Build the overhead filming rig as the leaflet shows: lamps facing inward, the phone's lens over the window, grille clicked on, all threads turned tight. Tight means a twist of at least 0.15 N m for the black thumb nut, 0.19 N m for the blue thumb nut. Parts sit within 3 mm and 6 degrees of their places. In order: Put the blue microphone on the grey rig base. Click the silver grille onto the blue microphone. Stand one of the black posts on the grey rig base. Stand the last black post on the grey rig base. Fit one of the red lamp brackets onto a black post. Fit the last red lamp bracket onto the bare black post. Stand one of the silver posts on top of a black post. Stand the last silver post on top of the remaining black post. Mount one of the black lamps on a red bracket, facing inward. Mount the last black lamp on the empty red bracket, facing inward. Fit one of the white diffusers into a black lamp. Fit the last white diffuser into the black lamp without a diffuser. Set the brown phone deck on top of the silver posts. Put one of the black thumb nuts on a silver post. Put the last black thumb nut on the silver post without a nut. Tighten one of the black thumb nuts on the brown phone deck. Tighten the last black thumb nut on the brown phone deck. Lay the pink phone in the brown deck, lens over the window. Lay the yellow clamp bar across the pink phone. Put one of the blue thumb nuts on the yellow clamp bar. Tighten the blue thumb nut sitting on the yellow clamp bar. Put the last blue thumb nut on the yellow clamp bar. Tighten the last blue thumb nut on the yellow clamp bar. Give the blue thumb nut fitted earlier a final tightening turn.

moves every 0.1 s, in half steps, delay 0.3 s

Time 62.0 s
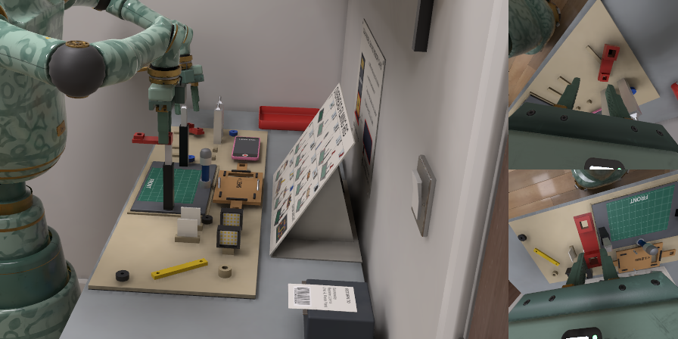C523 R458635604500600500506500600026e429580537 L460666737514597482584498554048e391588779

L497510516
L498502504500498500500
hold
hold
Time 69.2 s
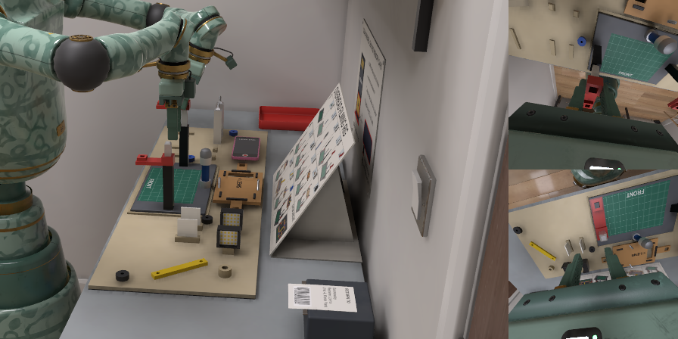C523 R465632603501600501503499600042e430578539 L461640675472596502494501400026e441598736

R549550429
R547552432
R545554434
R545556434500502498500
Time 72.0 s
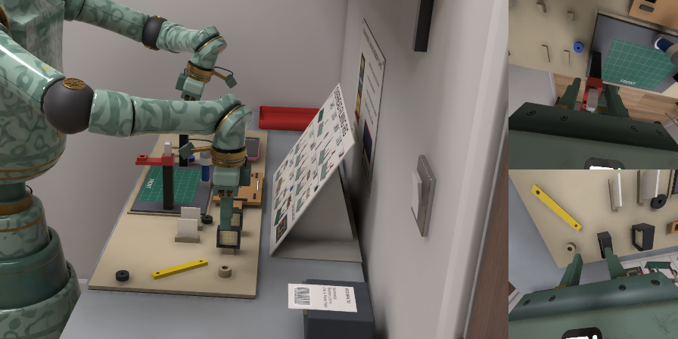C523 R494662561501600500505500600042e426596537 L461652675471596502494501400046e438606735

L500480502
L500458500
L498436500
L502426508500500498500
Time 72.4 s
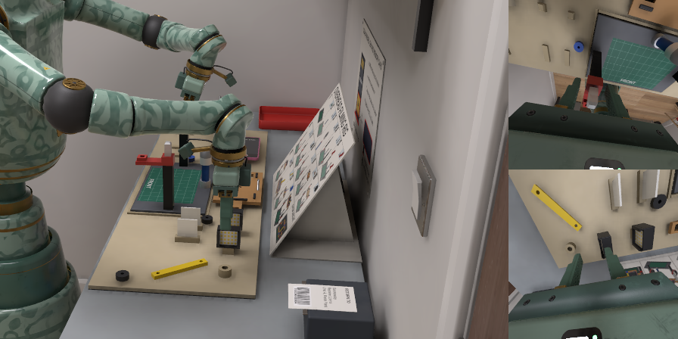C523 R494662561501600500505500600042e426596537 L461651675472596502494501400046e438606735

L507428522500500496500
L518450547500498494500
L528476573499498490500
L534498584499500488500
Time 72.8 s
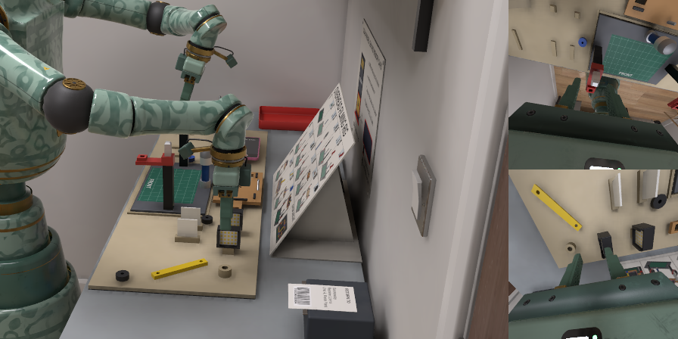C523 R494662561501600500505500600042e426596537 L462638676473596502494501400046e440597737

L534512586499500486500
L534522584499500486500
L534528582499500486500
L532532582499500486500
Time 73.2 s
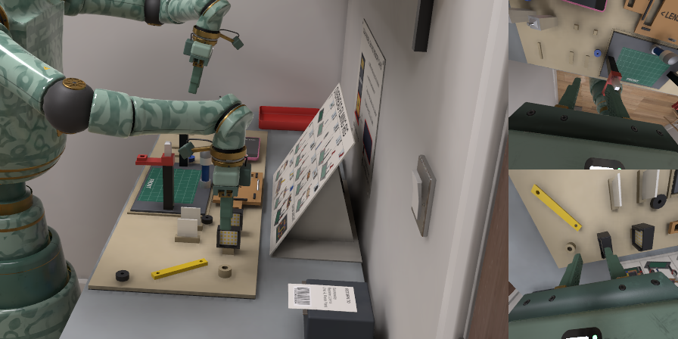C523 R494662561501600500505500600042e426596537 L468633691480598501495500400046e437592746

L532536580501500486500
L532540578501500486500
L532540574499498486500
L523534559499498490500
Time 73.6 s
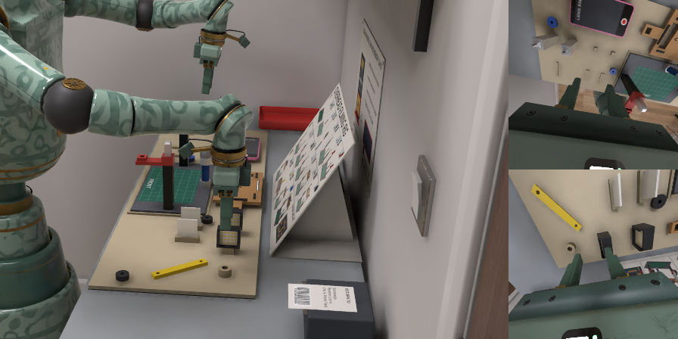C523 R494662561501600500505500600042e426596537 L475640709490600500495500400046e428598755

L516526539500500492500
L509514520
hold
hold
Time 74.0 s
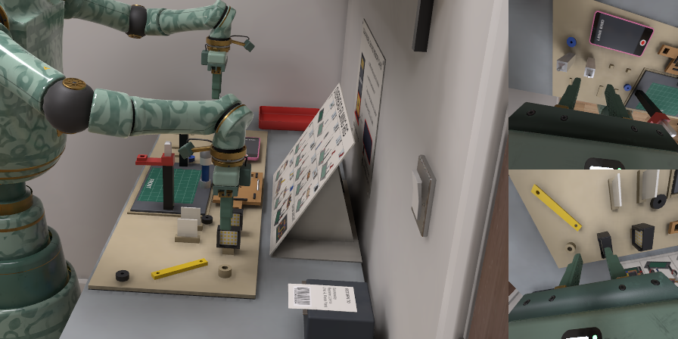C523 R494662561501600500505500600042e426596537 L481648723498600500496500400046e421604759

hold
L498508498502500500500
L500520498502502500500
L500542498
L500560500
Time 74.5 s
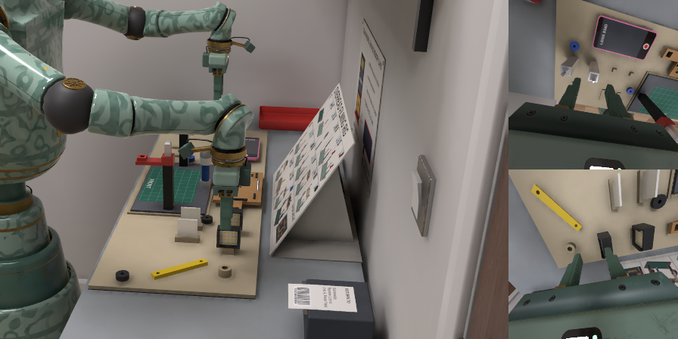C523 R494662561501600500505500600042e426596537 L482649725499600500495500400046e420605759

L498568500
L498566500
L498546500
L500522500
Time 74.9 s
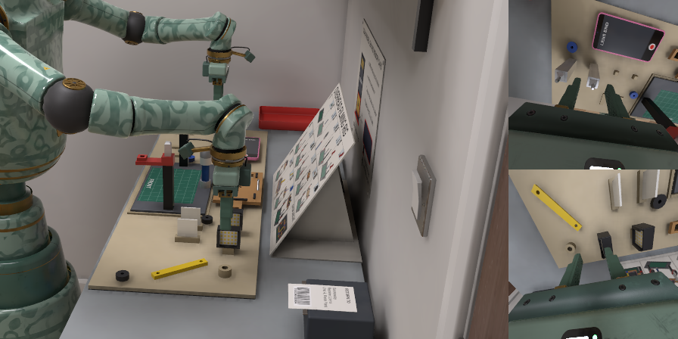C523 R494662561501600500505500600042e426596537 L482657724499600500495500400046e419610758

L500508500
hold
hold
hold
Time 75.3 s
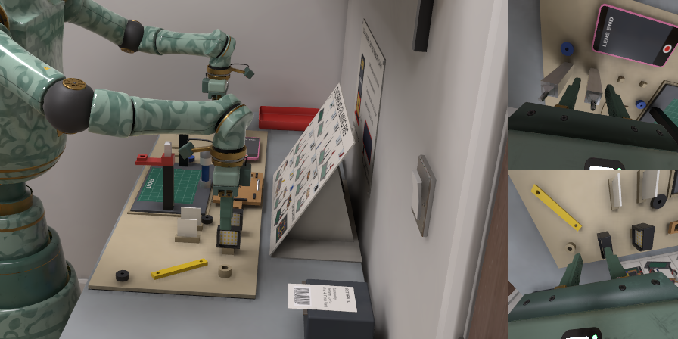C523 R494662561501600500505500600042e426596537 L482667724499600500495500400046e417614756

L500500500500500500460
L500500500500500500460
L498500500500500500460
L498498500500500500490
L498492500500500500490
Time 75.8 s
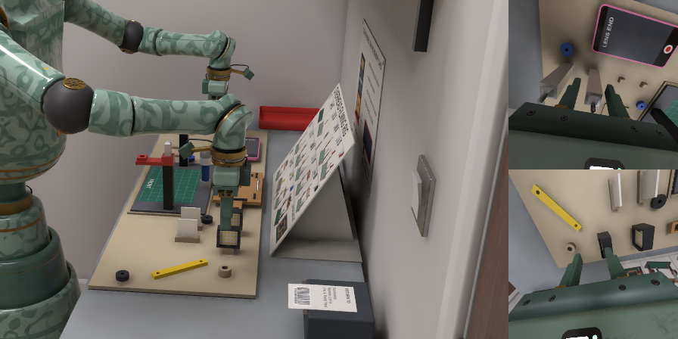C523 R494662561501600500505500600042e426596537 L482668725499600500495500400044e417615755

L500482500500500500490
L500472500
L498466498
L495458488500504500500
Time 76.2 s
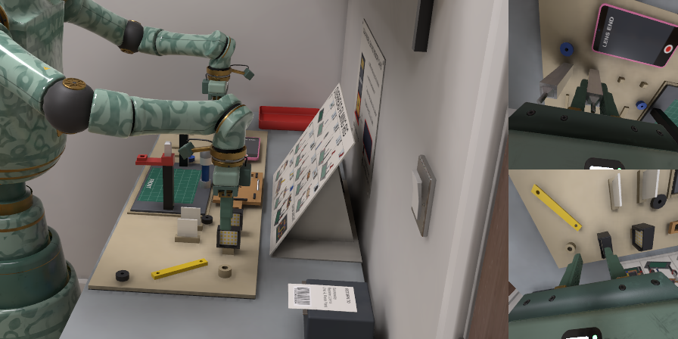C523 R494662561501600500505500600042e426596537 L482668725499600500495500400022e417614756

L492446468500512500500
L489438448500520500500
L487434433500528500500
L484434425500530502500
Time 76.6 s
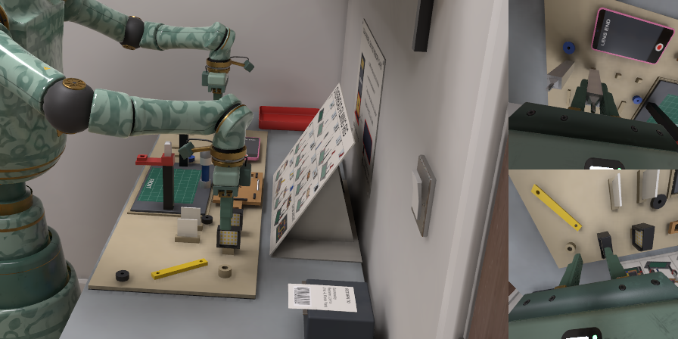C523 R494662561501600500505500600042e426596537 L482661724500600500493500400022e418611757

L482436423500530502500
L482436423500532502500
L482438423498532500500
L482438421498532500500
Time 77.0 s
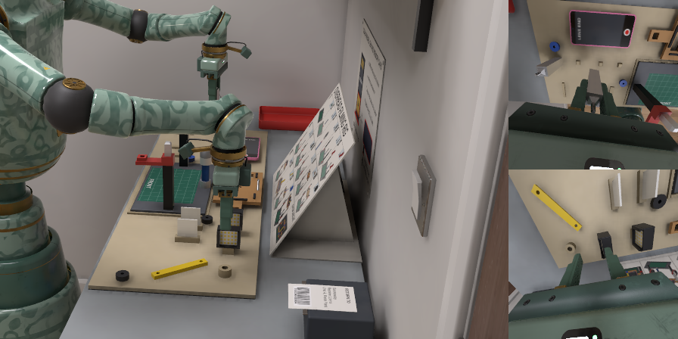C523 R494662561501600500505500600042e426596537 L479647711500600501476501403022e424606755

L482438421500532502500
L484442419500532502500
L484448417500532500500
L482458415500534500500
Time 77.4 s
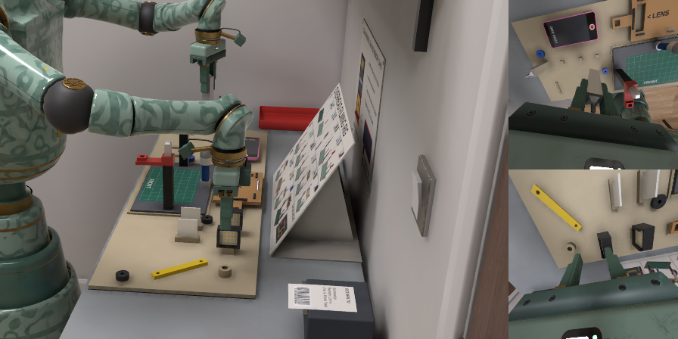C523 R494662561501600500505500600042e426596537 L476634694500600500454500411022e432599749

L479472411498536500500e535472440
L479484407498538500500e531474436
L479490407498538500500e529482430
L479490407500538500500e524492423
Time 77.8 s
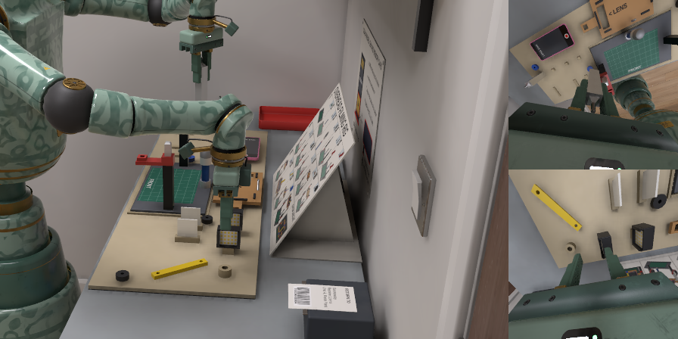C523 R494662561501600500505500600042e426596537 L472623677500600501434501425022e442590738

L479494407500538500500
L479494405498538500500
L479496405498538500500
L479498407498538500500e506494416
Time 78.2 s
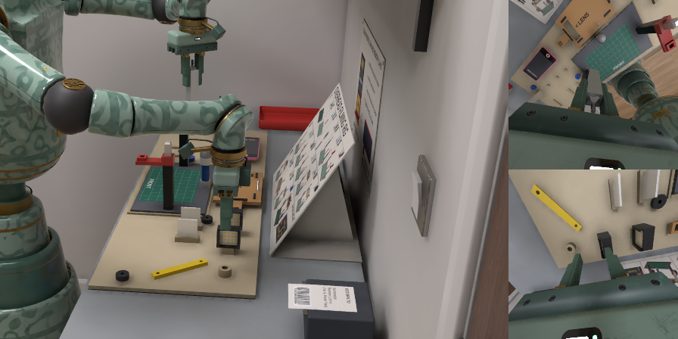C523 R494662561501600500505500600042e426596537 L468621657499600501415500447022e448586723

L479500407498538500500
L481502409498538498500
L482506413498536498500
L484508429498528500500
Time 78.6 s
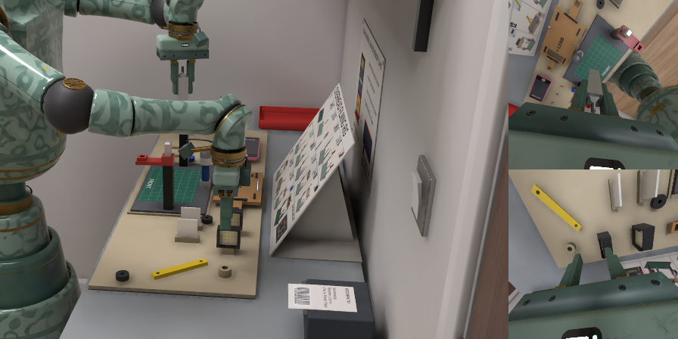C523 R494662561501600500505500600042e426596537 L464620637499600501404499473022e450585704

L487510451498520500500e490504452
L495508472498512498500e495498476
L497504490
L498500498500500500500
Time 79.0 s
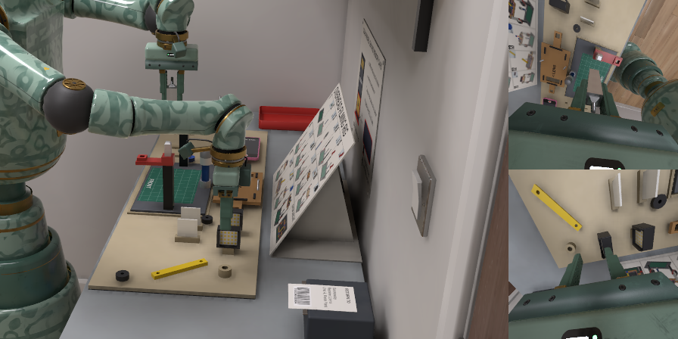C523 R494662561501600500505500600042e426596537 L460621619499600501400499498022e448587687

hold
hold
R499498484 L500500492500502500500
R498498470 L497502484
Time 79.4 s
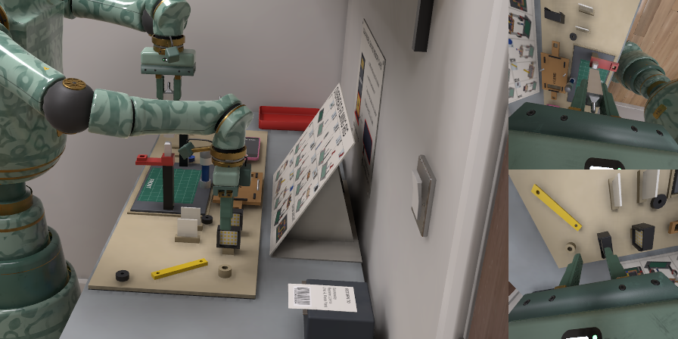C523 R494662561501600500505500600042e426596537 L459623615500600501400500503022e447587684

R497498476 L497502484500502498500
L497504488
L498504494
L498504496
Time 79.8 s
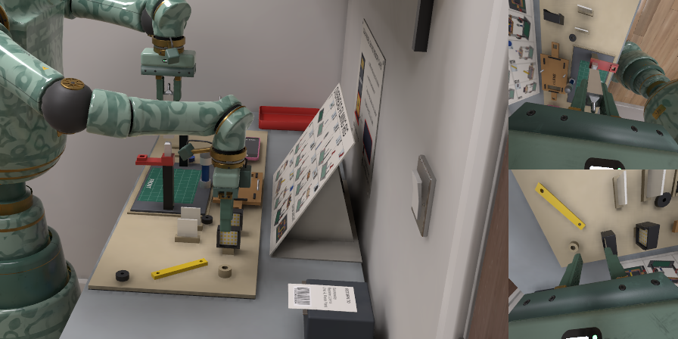C523 R494662558501600500505500600042e425596536 L459623613499600501400499504022e447587682

L498504498
L498506500500502500500
L500506502
L500506500
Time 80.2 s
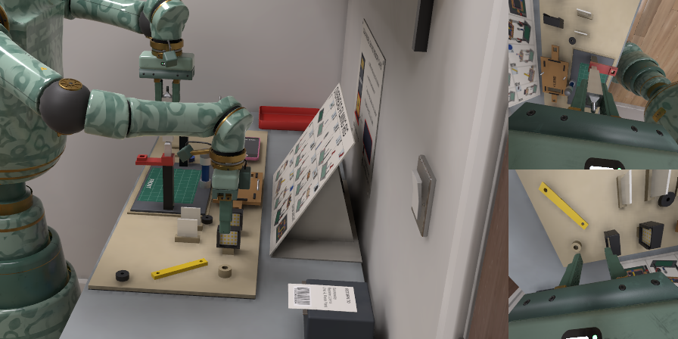C523 R493662557501600500505500600042e425596536 L459624611500600501400500504022e446587680

L498506500
L498508500
hold
hold
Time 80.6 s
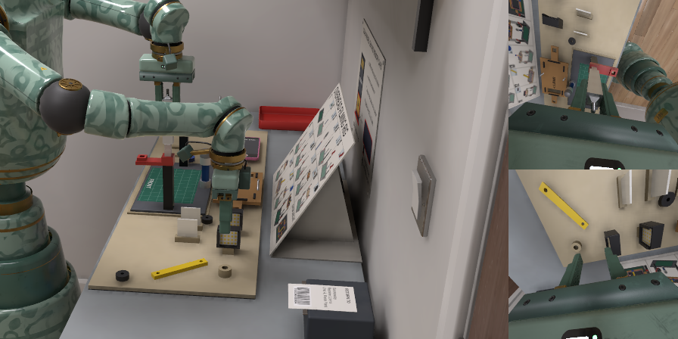C523 R493662557501600500505500600042e425596536 L459625611500600501400500505022e446589680

hold
hold
L498510500
L498520500
L498524500
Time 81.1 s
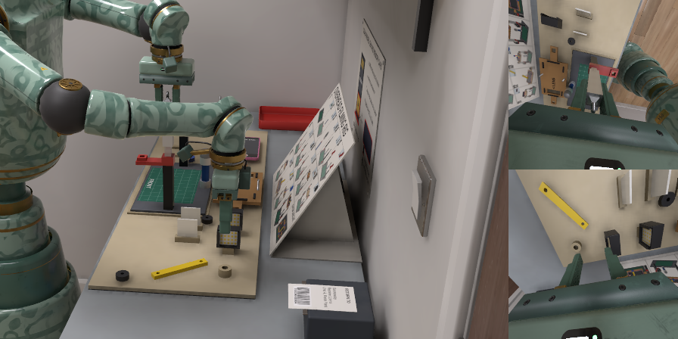C523 R493662557501600500505500600042e425596536 L459627611500600501400500505022e446590680

L500522500
L500518502
L500510502
L498504500
